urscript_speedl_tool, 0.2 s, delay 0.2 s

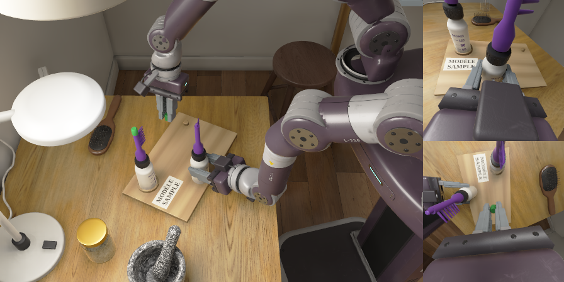R -125 811 701, -7 99 -15, -92 -1 38, 14. L -46 940 635, -73 40 56, 61 0 79, 47. Base. Camera 1765, -1 80 60, 100 2 0

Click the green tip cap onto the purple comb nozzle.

speedl(in_tool([0.087, -0.135, -0.167, 0.20, 0.01, -1.21]), a=5) # right
rq_move(254) # right
speedl(in_tool([0.000, 0.000, 0.000, 0.00, 0.00, 0.00]), a=5) # left
rq_move(138) # left
set_base([0.000, 0.000, 0.00])
